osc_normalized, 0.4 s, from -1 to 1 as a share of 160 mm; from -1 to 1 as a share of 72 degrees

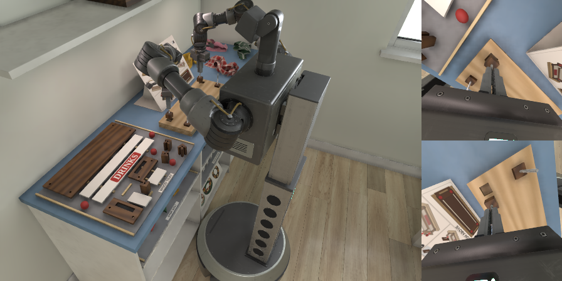R 571 -441 136, 0 1 -100, -99 14 0, 5. L 528 -62 122, 0 0 -100, 60 -80 0, 4. Base. Camera -208 867 948, 35 -66 -67, -87 -49 3

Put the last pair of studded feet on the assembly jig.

[0.030, -0.160, -0.089, 0.000, 0.000, 0.000, 0.99, 0.000, 0.000, 0.000, 0.000, 0.000, 0.000, 0.99, 0.000, 0.000, 0.000]
